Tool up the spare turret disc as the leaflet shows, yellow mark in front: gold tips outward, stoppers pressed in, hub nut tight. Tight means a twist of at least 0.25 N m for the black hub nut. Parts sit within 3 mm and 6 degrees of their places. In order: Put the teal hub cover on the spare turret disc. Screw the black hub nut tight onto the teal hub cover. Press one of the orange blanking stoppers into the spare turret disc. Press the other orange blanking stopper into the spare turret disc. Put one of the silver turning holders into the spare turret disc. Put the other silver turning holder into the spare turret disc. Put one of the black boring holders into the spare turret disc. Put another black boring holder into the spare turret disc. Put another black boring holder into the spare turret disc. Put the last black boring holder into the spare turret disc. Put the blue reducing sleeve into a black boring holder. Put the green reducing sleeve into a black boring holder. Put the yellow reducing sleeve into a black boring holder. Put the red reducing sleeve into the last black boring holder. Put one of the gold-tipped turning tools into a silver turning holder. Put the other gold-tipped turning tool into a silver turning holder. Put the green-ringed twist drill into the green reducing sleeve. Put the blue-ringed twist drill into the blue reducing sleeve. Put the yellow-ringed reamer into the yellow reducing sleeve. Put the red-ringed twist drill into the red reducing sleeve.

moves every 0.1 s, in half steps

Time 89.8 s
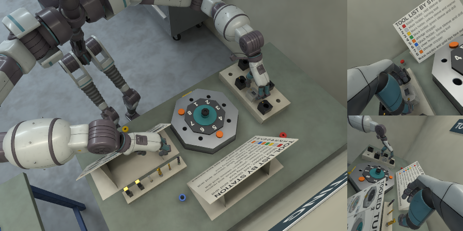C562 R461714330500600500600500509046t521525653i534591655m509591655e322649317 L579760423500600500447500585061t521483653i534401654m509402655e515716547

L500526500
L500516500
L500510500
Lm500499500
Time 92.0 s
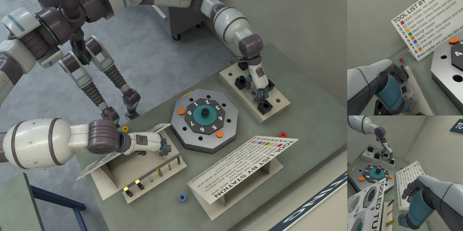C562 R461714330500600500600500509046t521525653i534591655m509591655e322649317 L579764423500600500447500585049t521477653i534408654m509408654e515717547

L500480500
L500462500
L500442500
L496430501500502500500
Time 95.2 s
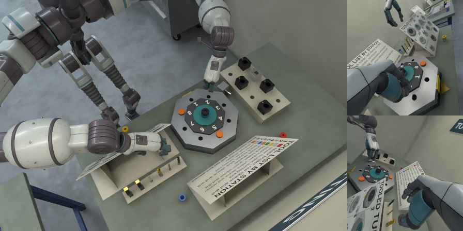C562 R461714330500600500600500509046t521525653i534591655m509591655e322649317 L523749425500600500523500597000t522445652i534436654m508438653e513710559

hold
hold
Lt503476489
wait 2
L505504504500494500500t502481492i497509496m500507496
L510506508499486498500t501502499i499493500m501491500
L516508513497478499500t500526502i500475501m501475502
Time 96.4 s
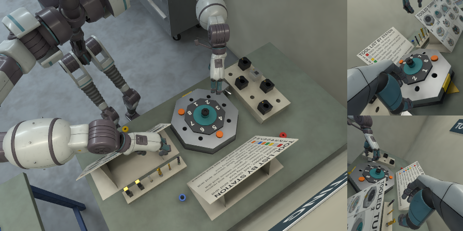C562 R461714330500600500600500509046t521525653i534591655m509591655e322649317 L530753430501600499489501599053t521479654i533406655m509404655e510706568

L527516523497464499500
L527516523498464497500
L526516521498462497500
L526516521497462499500
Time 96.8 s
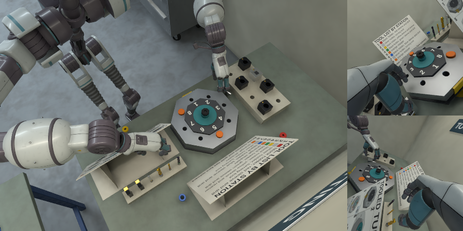C562 R461714330500600500600500509046t521525653i534591655m509591655e322649317 L536757435502600498462503593056t521480653i533403654m509404655e507702573

L528516520497462499500
L526518521497462499500e495490513
L526516521499464498500
L522516519499470498500
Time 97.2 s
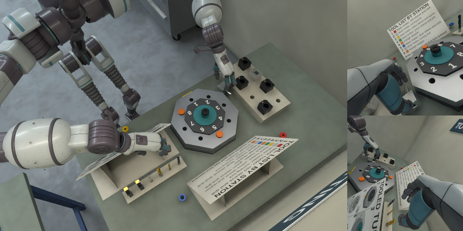C562 R461714330500600500600500509046t521525653i534591655m509591655e322649317 L542760440503600497439504579056t521480653i533403654m509404655e506701576

L516520513499478498500
L510526508499486498500
L505530504
L501520502
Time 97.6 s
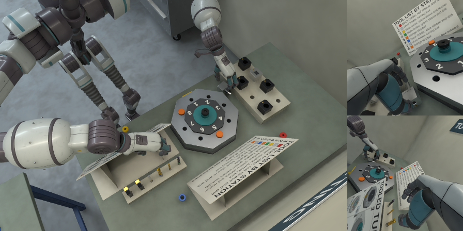C562 R461714330500600500600500509046t521525653i534591655m509591655e322649317 L544765441503600496432505573056t521480653i533403654m509404655e505703577

hold
hold
hold
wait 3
L500516500500498500500
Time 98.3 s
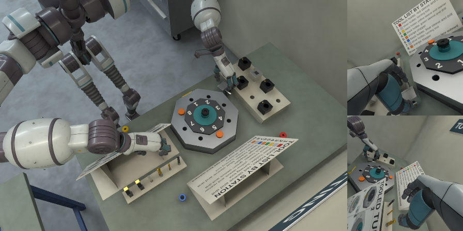C562 R461714330500600500600500509046t521525653i534591655m509591655e322649317 L544766441504600496432505573056t521480653i533403654m509404655e505703577

L500530500502498499500
L500532500
L502524499
L500514500
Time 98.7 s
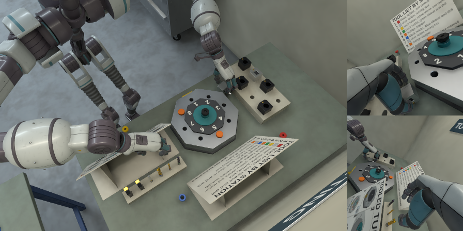C562 R461714330500600500600500509046t521525653i534591655m509591655e322649317 L544771441504600497432505573056t521480653i533403654m509404655e504706576

hold
hold
Lt500494500i500503500m500504500
Lt500492500i500505500m500505500
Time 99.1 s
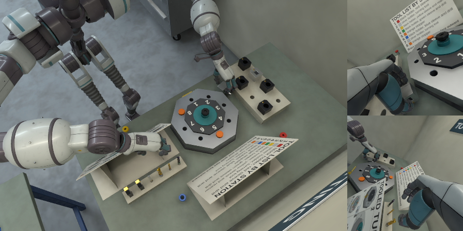C562 R461714330500600500600500509046t521525653i534591655m509591655e322649317 L544772441504600497432505573051t521477653i533405654m509406655e504706576

Lm500505500
Lt500495500i500504500m500505500
Lt500496500i500504500m500505500
Lt500501500i500504500m500505500
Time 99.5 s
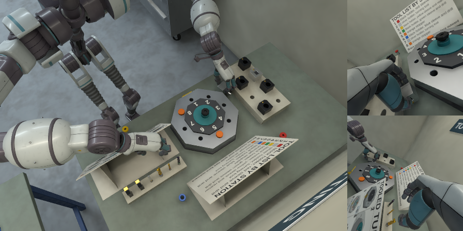C562 R461714330500600500600500509046t521525653i534591655m509591655e322649317 L544772441504600497432505573040t521472654i533411654m509412654e504706576

L502500499i500504500m500505500
Li500504500m500501500
Li500504500m500499500
Li500504500
Lt501494499i500501500m500503499
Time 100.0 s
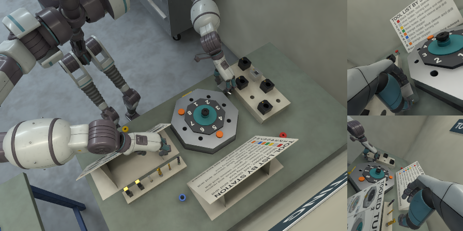C562 R461714330500600500600500509046t521525653i534591655m509591655e322649317 L544772441504600497432505573039t521473654i534415655m509413655e504706576

Lt501485497i499505499m500508498
Lt502476494i499510497m500511496
Lt502474493i499512497m500512496
Lt502473493i499513497m499513496
L500492500m499513496
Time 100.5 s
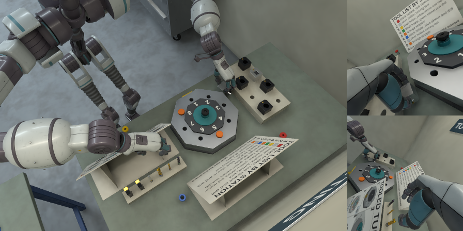C562 R461714330500600500600500509046t521525653i534591655m509591655e322649317 L544772441504600497432505573034t521470653i534416654m509416654e504706576

L500482500t502472492i498514496
L500474500t503471492m500514495
L500468500
L497464499m499514495
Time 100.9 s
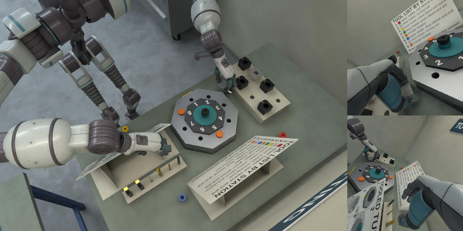C562 R461714330500600500600500509046t521525653i534591655m509591655e322649317 L544768441504600497432505573034t521470653i533416654m509416654e505705576

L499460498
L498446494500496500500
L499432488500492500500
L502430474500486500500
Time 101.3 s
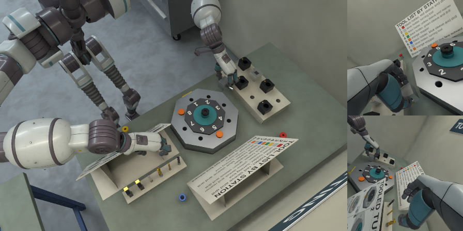C562 R461714330500600500600500509046t521525653i534591655m509591655e322649317 L544757440504600497429505570034t522470653i533416654m509416654e506703575

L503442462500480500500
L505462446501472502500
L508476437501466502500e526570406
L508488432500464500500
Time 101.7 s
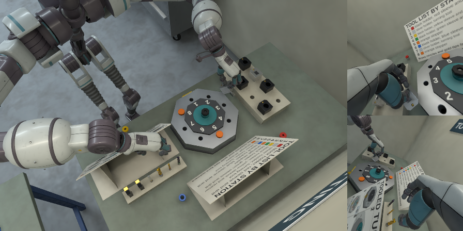C562 R461714330500600500600500509046t521525653i534591655m509591655e322649317 L546749428504600497415505553000t524447647i532428651m508428650e510715560

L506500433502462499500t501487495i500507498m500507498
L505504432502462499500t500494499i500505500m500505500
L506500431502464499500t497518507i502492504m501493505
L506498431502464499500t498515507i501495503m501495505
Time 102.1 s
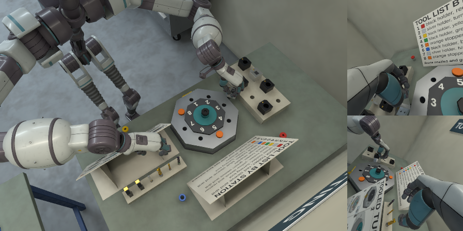C562 R461714330500600500600500509046t521525653i534591655m509591655e322649317 L547749414504600498404504528004t522451650i533425654m509428653e513727537

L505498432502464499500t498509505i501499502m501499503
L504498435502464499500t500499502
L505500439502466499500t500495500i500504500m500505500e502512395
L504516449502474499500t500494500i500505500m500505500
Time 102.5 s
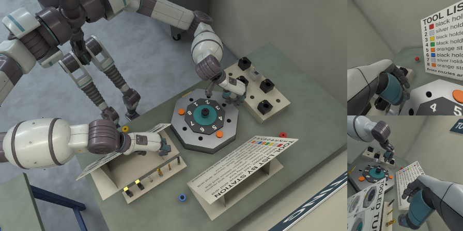C562 R461714330500600500600500509046t521525653i534591655m509591655e322649317 L548748401504600499400504503004t521453653i534428655m509430654e514732513

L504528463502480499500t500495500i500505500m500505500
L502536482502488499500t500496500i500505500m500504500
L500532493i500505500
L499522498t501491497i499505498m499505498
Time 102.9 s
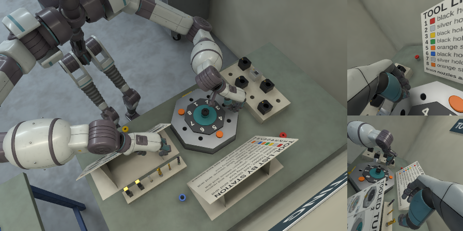C562 R461714330500600500600500509046t521525653i534591655m509591655e322649317 L549755397504600500400504496000t522449653i534434655m509435655e512735506

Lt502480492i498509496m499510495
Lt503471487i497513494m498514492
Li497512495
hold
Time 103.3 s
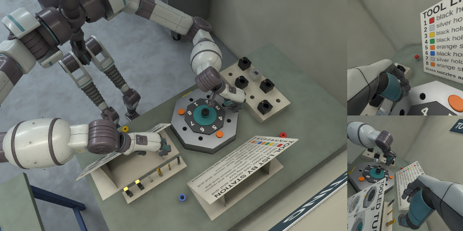C562 R461714330500600500600500509046t521525653i534591655m509591655e322649317 L549755397505600500400505496000t521444652i533435654m507438653e512736506

Lm500511494
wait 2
L500484500t503481492i498508497m501508496
L499468503500502500500t501504499i500492500m502491500
L500462507497510499500t500529502i503472502m501470502
